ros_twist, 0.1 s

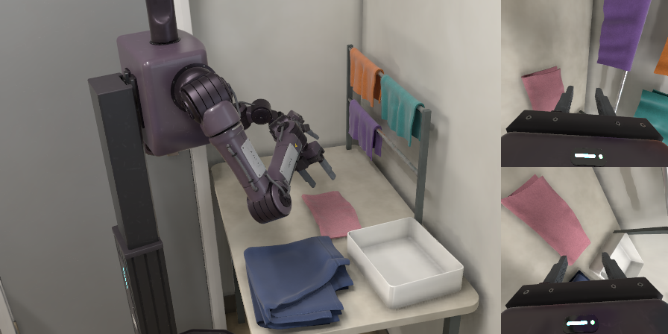R 463 -93 180, 47 -28 -84, 54 -66 52, 66. L 533 98 210, 74 -24 -63, 60 -19 78, 42. Base. Camera -343 -1450 1081, 34 81 -47, 91 -42 -7

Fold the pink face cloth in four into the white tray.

right_twist: {linear: {x: 0.041, y: 0.026, z: -0.040}, angular: {x: 0.31, y: 0.16, z: -0.54}}
right_gripper: {position: 0.066}
left_twist: {linear: {x: 0.056, y: 0.021, z: 0.016}, angular: {x: 0.01, y: -0.09, z: -0.08}}
left_gripper: {position: 0.042}
cmd_vel: {linear: {x: 0.000, y: 0.000}, angular: {z: 0.00}}
